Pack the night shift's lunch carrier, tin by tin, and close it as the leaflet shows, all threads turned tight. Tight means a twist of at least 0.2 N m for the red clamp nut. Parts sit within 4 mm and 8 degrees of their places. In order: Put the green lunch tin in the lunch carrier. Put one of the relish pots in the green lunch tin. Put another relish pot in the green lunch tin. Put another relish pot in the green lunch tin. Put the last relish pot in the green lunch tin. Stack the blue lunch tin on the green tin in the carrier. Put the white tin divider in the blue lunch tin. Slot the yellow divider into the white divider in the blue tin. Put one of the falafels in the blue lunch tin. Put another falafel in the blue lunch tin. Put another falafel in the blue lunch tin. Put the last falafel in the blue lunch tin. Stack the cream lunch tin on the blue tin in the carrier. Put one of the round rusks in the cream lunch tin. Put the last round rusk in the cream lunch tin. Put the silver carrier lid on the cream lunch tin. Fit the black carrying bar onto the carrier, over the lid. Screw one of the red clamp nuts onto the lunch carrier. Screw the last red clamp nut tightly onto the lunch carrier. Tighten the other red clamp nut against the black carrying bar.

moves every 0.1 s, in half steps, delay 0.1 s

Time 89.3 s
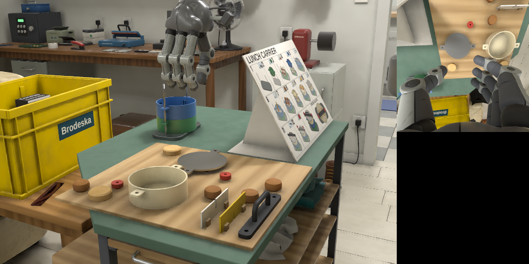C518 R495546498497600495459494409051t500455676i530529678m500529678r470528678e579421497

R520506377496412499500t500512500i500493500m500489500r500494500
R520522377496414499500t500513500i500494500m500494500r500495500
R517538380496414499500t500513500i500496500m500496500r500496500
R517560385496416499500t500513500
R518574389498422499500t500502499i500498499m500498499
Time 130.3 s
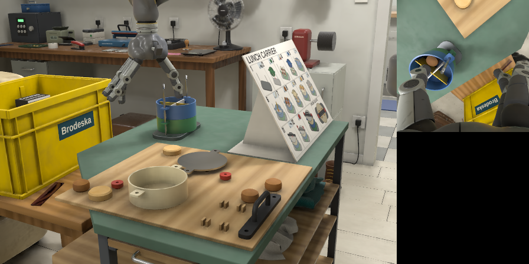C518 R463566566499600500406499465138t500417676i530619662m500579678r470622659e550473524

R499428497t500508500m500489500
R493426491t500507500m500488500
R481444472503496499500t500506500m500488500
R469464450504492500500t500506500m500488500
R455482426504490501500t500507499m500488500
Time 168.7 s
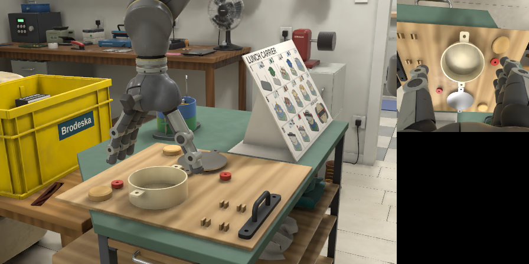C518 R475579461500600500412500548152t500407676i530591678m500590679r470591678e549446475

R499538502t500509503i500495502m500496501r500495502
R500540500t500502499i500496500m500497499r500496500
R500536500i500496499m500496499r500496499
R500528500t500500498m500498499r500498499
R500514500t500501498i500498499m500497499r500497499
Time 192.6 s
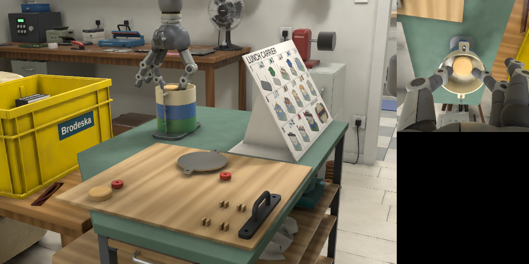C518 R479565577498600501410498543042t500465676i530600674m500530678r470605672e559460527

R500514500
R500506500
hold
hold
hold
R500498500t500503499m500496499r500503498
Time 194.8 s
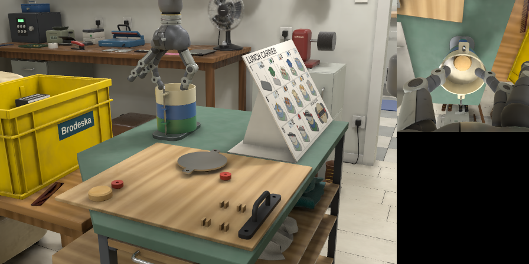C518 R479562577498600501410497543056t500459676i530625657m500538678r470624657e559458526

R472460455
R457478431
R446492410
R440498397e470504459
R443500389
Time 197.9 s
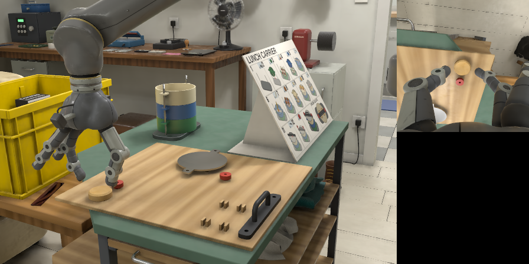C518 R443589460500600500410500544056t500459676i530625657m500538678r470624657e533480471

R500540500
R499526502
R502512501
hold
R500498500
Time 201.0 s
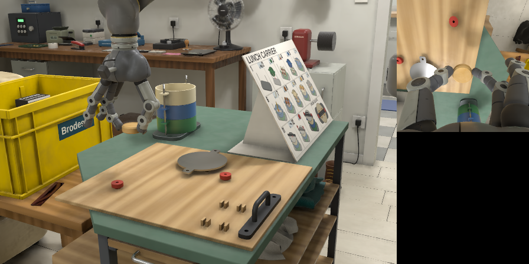C518 R458569508499600501410499543042t500466676i530601673m500531678r470606672e547453498

R538454616
R538452616
R537454618502500501500
R537454618
R538462616
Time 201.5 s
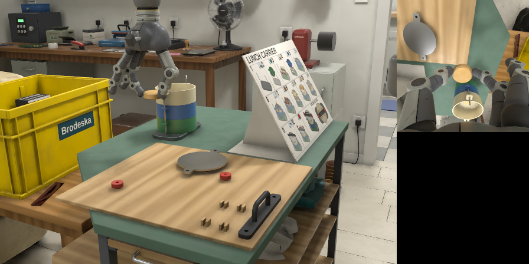C518 R469556541498600501410498543042t500466676i530601673m500531678r470606672e557448511

R537470618
R537480618500498500500
R536490616
R535504607
R529516594e512536547
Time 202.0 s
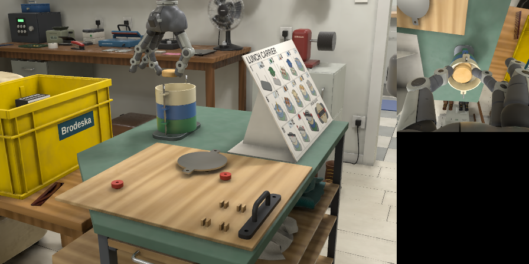C518 R479550573498600500410498543042t500466676i530601673m500531678r470606672e562453525

R520532567502500501500e507536539
R513544541
R506538517
R502522507
R501510503
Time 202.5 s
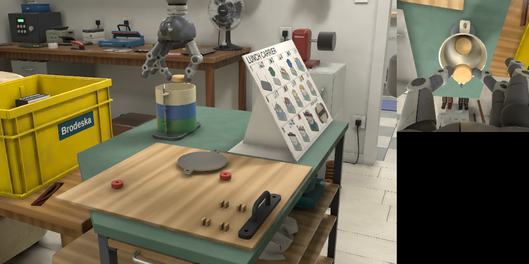C518 R483559586498600501410498542042t500466676i530601673m500531678r470606672e562461532

hold
hold
hold
hold
R499508497
R500518496
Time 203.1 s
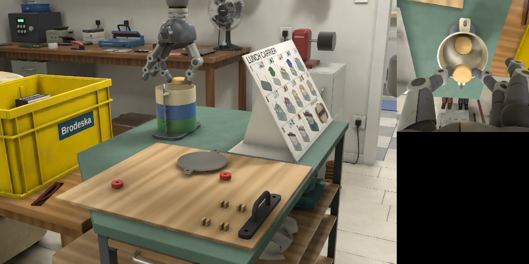C518 R483560587498600501410497543042t500466676i530601673m500531678r470606672e562461532

R501526498
R500526500
R500522500
R500514500
hold
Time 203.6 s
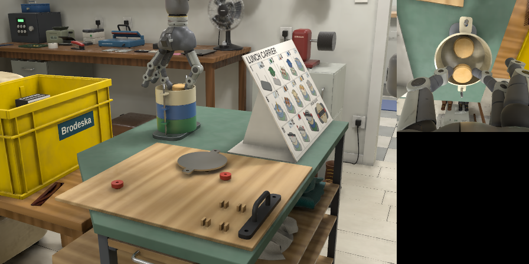C518 R483566586498600501410498543042t500466676i530601673m500531678r470606672e561463532

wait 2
Rt500503499m500497499r500503498
R500498500t500500501m500499500r500501500
R500494500t500498500m500501500
R500494500t500499500
R500494500t500498500m500502500r500499500
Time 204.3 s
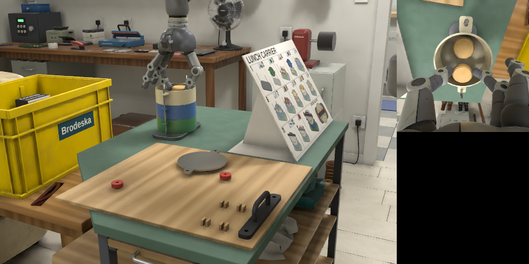C518 R483566586498600501410497543044t500464676i530601673m500532678r470606671e561463532

R500494500t500497500m500503500r500498502
R500494500t500495500i500511494m500506500r500508495
Ri500515491r500514490
Ri500516489r500512491
Ri500514490r500506495
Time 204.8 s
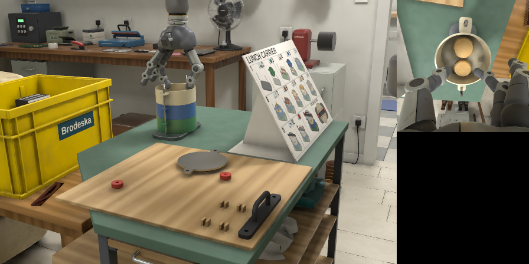C518 R483565586498600501410497543054t500460676i530611667m500538678r470614666e561462532

Ri500510492r500505496
Ri500507495
R500498500i500502498r500505496
R501492498i500503497r500505496
R501482496i500502498r500505496
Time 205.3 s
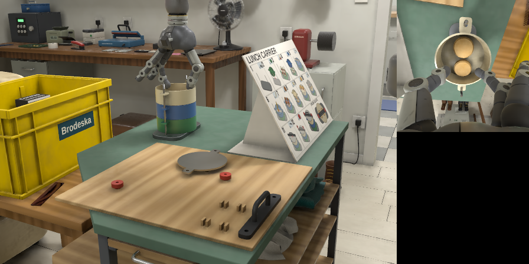C518 R483564586498600501410497543055t500460676i530623658m500538678r470617664e561462532

R500462483r500505496
R496444464t500496500m500504500r500505495
R495440432500502500500t500487500m500512500r500504496
R496448407t500479500m500520500r500504496
R499468389499502497500t500474500m500526500
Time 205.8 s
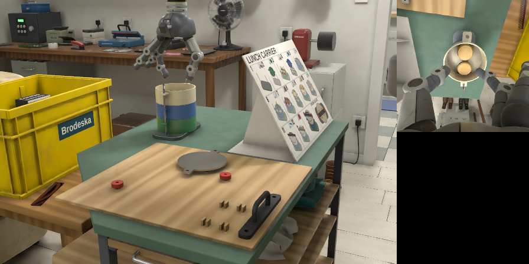C518 R483552575497600501410497543068t500454676i530625657m500545678r470620661e564448524

R504488380499504497500t500471500m500528500
R511502378t500471499m500528500
R516508378498502499500t500473499m500525499
R524526379498502499500m500516499
R529546383499502497500t500491500
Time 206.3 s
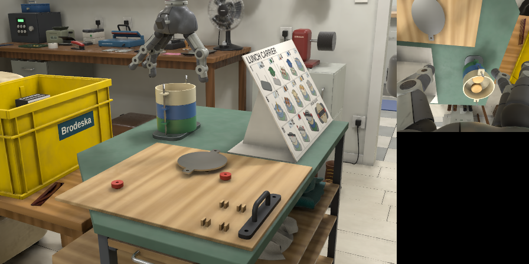C518 R485551542498600501411497546149t500414676i530625657m500586678r470621661e568434508

R533564388499504497500t500497500
R536576396t500498500
R540584404498502499500
R538586414
R530580436
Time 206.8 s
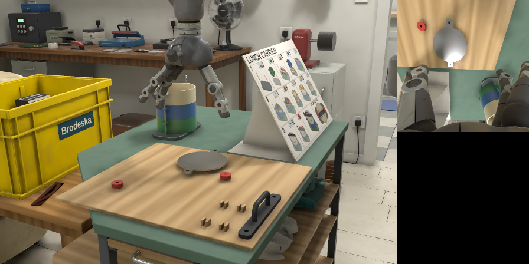C518 R495571513499600501412499548152t500407676i530625657m500590678r470621661e564433499

R522568459
R511544481498502499500
R505520493
R500506500
hold
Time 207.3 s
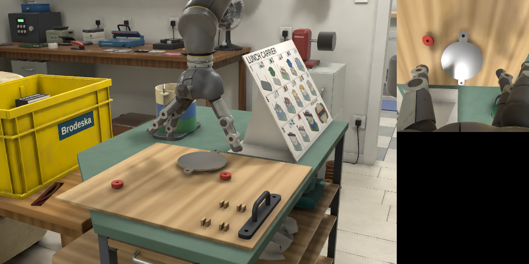C518 R499584505499600500413499549152t500407676i530625657m500590678r470621661e560437497

hold
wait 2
Ri500498501r500503497
Ri500491508r500497503
Ri500479515r500484511
Ri500474517r500475515
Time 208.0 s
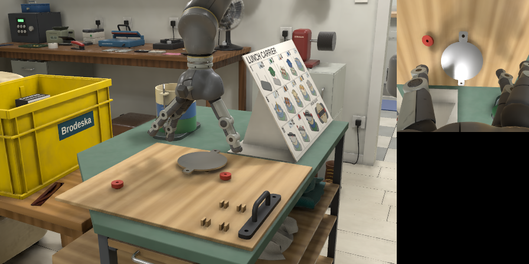C518 R499584505499600500413499549152t500407676i530617663m500590678r470616664e560437497

Ri500478513
Ri500483508r500483508
hold
Rr500495502
Ri500498501
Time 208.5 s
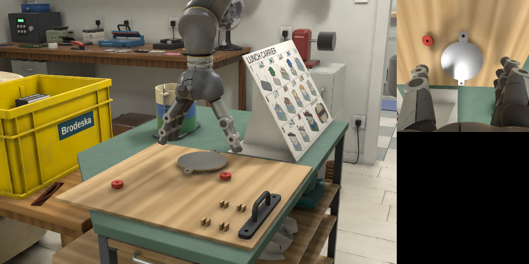C518 R499584505499600500413499549152t500407676i530591678m500590678r470591678e560437497

R502508501t500509500i500491500m500491500r500491500
R503520499502498501500t500512500i500488500m500487500r500488500
R503532499i500489500r500489500
R501540498t500507499i500496500r500496500
R500540500t500500499i500498500m500499500r500498500
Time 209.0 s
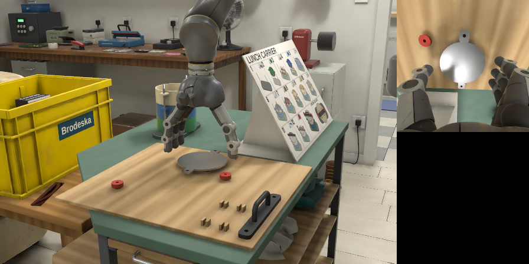C518 R499591505499600501412499548135t500419676i530578678m500577678r470578678e556441498

R500532500t500500499
R500520500i500501500r500501500
R500508500t500502501i500499500m500498501r500499500
Rt500502500m500499500
Rt500503501m500498500
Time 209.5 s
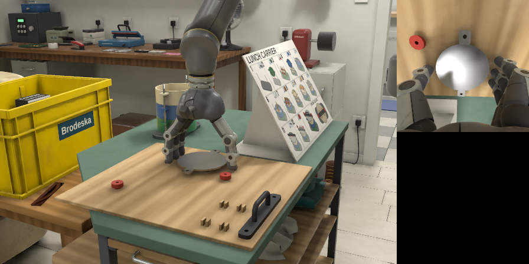C518 R499596505499600501412499548132t500420676i530577678m500576678r470577678e554444498

Rt500507501i500498500m500497500r500498500
Rt500509502i500496501m500495501r500496501
hold
Rt500507501i500497500r500497500
Rt500506501i500498500m500498500r500498500
Ri500498500m500498500r500498500
Rt500506500i500498500m500497500r500498500
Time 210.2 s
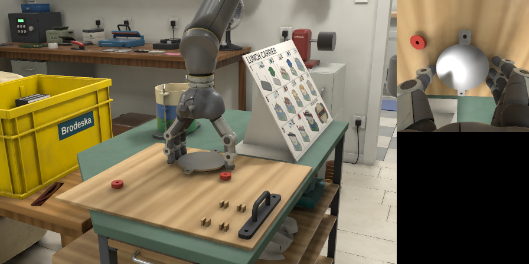C518 R499595505500600501412499548122t500426677i530572679m500571679r470572679e554444498

Ri500497500
Rt500506500m500496500r500497500
Rt500506500i500498500m500495500
Ri500498500m500494500r500497500
Rt500507501i500497500m500493501
Rr500498500
Rt500508501m500492501r500498500
hold
Rm500491501r500498500
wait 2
R500494500
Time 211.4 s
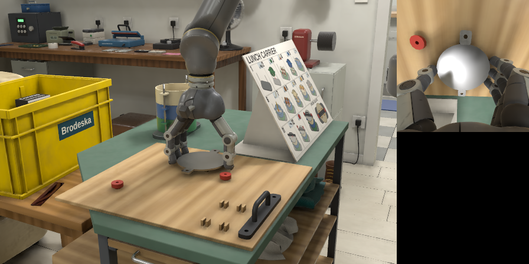C518 R499595505499600501412499548120t500429677i530568679m500571678r470566679e554444498

R499484502i500498500m500490501r500499500
R498460506e522476508
R495432513e535462509
R490406533t500508500i500498500r500499500
R484394554500498500500
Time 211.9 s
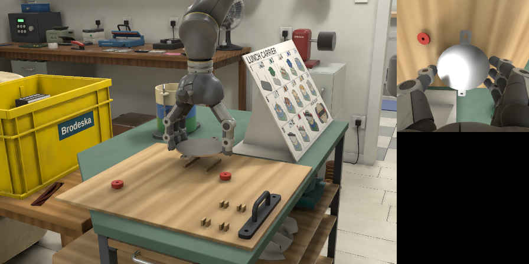C518 R498581509499600501412498548119t500429677i530566679m500571678r470566679e561436499

R477398579
R473410597498498499500
R469422606
R467430612500498500500
R466438615501498498500
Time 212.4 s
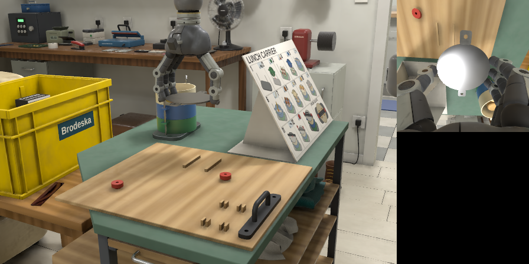C518 R491557535499600500411499546119t500429676i530566679m500572678r470566679e569433508

R466444615501498498500
R465456617500496500500
R467468618
R468484616
R466494609502498501500
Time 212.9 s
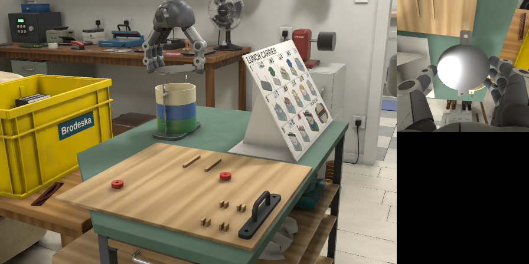C518 R481546567500600500410500544119t500429676i530566679m500572678r470566679e564447521

R470498591
R477498573501498503500
R487498546
R494498523
R495498507
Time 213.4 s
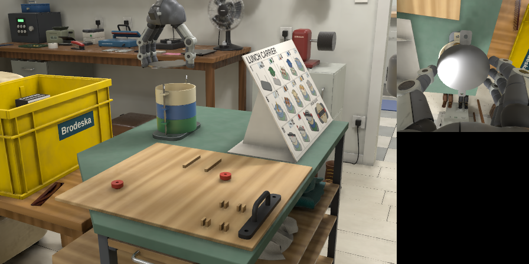C518 R476546584499600500410500543119t500429676i530566679m500572678r470566679e558464529

R497498501
R499498502
hold
hold
hold
R515512493
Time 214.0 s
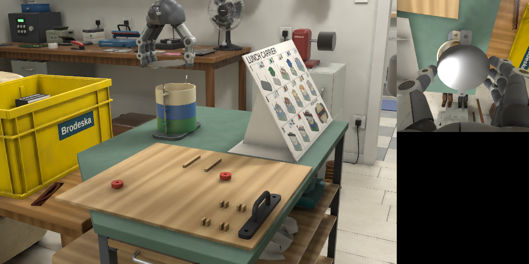C518 R476546584499600500410499543119t500429676i530566679m500572678r470566679e558464529

R529528485502500501500
R529540485
R517544489
R508538496
R502524501
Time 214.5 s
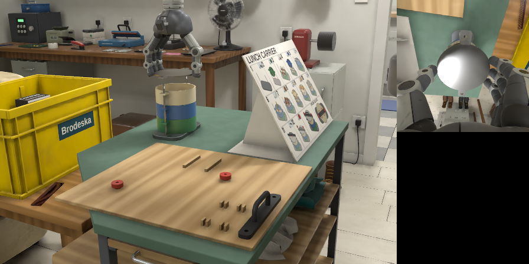C518 R481556581499600501409498543119t500429676i530566679m500572678r470566679e561458528

R502512501
R502508501
R500506500
R500502500
hold
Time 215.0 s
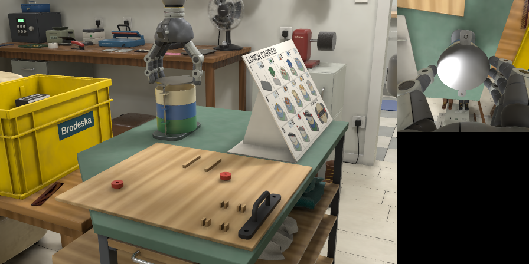C518 R482559582499600501410498543119t500429676i530566679m500572678r470566679e561459529

hold
R500504500
R500510500
R501512498501500498500
R501510498
R500506500
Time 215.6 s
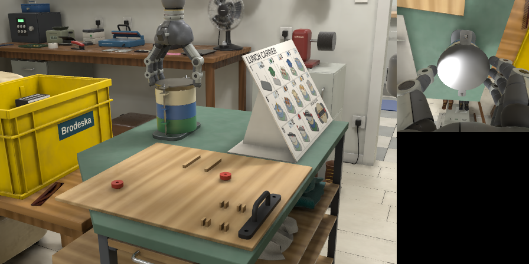C518 R482561581500600501410499543119t500429676i530566679m500572678r470566679e560460529

R500506500
hold
R500500500
Rt500509501m500489501
hold
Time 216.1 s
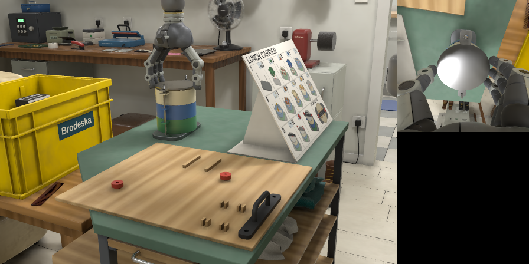C518 R482562581500600501410499543119t500429676i530566679m500571678r470566679e560461529

hold
R500504500
R500508500
R500508500
hold
hold
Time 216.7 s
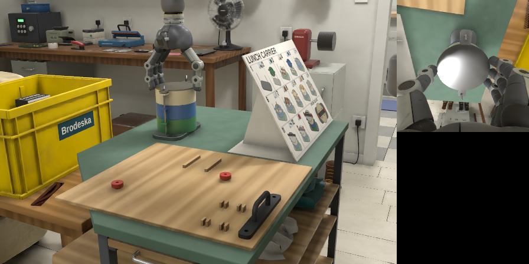C518 R482564581500600501410499543121t500428676i530566678m500572678r470566679e560461529

Rt500504501i500500499m500495501
Rt500499500i500500501m500500501
Rt500498500i500502500m500501500r500502500
Rt500497500i500503500m500502500r500503500
Rt500496500i500504500m500503500r500505500
Rt500493500i500508500m500507500r500508500
Rt500495500i500508500m500504500r500508500
Rm500501500
Rm500498500r500503499
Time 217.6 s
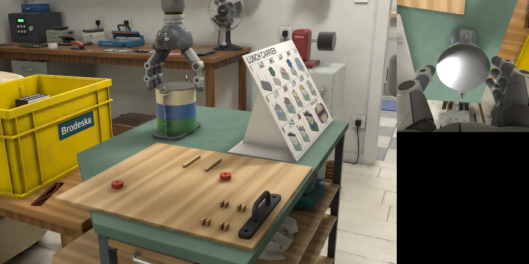C518 R482564581500600501410499543134t500421676i530575679m500579678r470575679e560461529

hold
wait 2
R500492500
R501482498
R500460489
R501440475t500505500i500497499m500496500r500496500
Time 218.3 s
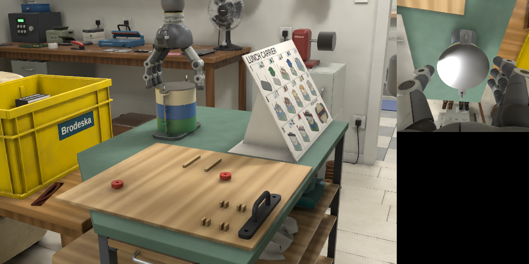C518 R482561581500600501410499543133t500421676i530576679m500577678r470576678e560459528

R501432445t500513500i500490499m500488500r500488500
R502438415500500500500i500489500r500488500
R504458391t500509500i500488500m500488500r500488500
R507480377499502502500t500505500i500487500m500488500r500488500e526432448
R511494372t500504500i500488500m500488500r500488500e526440448
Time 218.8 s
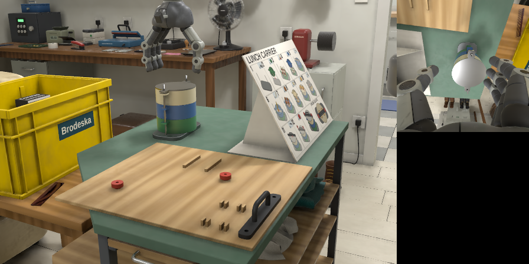C518 R482546560499600502410498543108t500433676i530563678m500563678r470563678e566440516

R515498373500502500500t500506500i500488500m500488500r500488500e520448446
R519500375500502500500t500508500i500488500m500488500r500488500
R521500375t500510500i500488500m500488500r500488500
R524500377t500510500i500488500m500488500r500488500
R528500378500502500500t500510500i500488500m500488500r500488500
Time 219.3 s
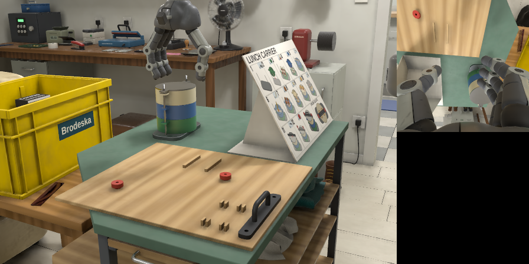C518 R487546525497600502410497544081t500441676i530545678m500545678r470545678e572427500

R532500380499502502500t500510500i500488500m500488500r500488500
R536498379499502502500t500511500i500488500m500488500r500488500
R539498382t500512500i500488500m500488500r500488500
R541500383t500512500i500490500m500494500r500494500
R546500383500502500500t500512500i500495500m500495500r500495500
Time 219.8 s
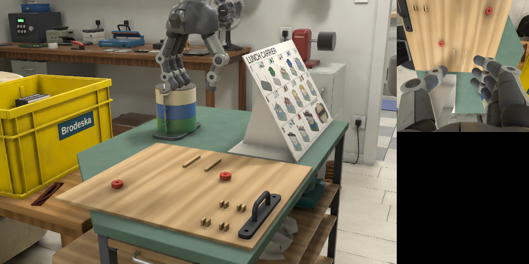C518 R497546492496600503411495546049t500456676i530528678m500528678r470528678e580418486

R550502384t500512500i500496500m500496500r500496500
R555512386499502502500t500513500i500498500
R556528389t500502500m500498500r500499500
R557548393t500504498i500497499m500496499r500497499
R557568398498502499500t500502500i500499500m500499500r500499500
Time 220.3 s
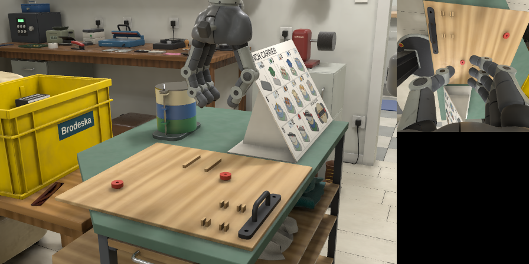C518 R511551460494600503412493547031t500469676i530523678m500524678r470523678e585414474

R556582406t500505499i500499500m500498500r500499500
R552586417t500507499i500498500m500498500r500498500
R541580436499500502500t500502500i500501500m500501500r500501500
R528570459i500501500m500501500r500499500
R514546480t500500501i500502500r500501500
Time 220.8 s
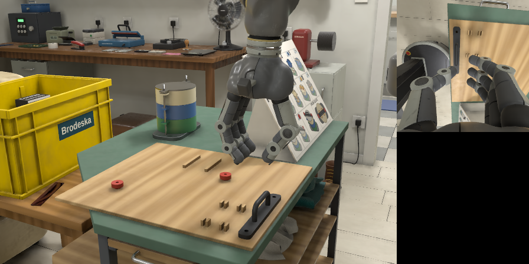C518 R525573438494600504413493548024t500474675i530521678m500522678r470522678e575421461

R504522495m500501500r500501500
R502506501
R502502501t500501500
hold
hold
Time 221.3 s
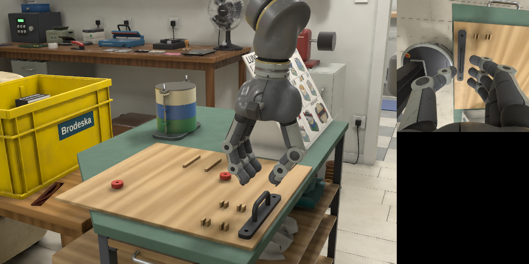C518 R526577436494600503413493548025t500474676i530523678m500523678r470523678e573423459

hold
R499510502
R499524502
R500538500
R501546498
R500538500
